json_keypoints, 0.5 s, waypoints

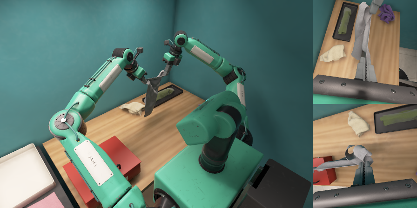R 574 -338 342, 21 21 -96, 4 -98 -21, 3. L 578 -174 347, -1 -58 -82, -100 1 0, 2. Base. Camera -63 374 841, 56 -56 -61, -69 -72 3
{"right": {"points": [549.0, -363.9, 456.3, 573.2, -327.2, 344.0, 574.1, -349.2, 339.3]}, "left": {"points": [578.8, -104.4, 445.1, 567.0, -173.5, 347.1, 588.9, -173.7, 347.0]}, "base": [0.0, 0.0, 0.000]}

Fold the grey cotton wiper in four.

{"right": {"points": [548.8, -363.5, 456.2, 573.4, -326.4, 344.0, 574.4, -351.6, 338.8]}, "left": {"points": [579.2, -102.4, 445.1, 567.4, -171.6, 347.1, 589.9, -171.6, 347.0]}}
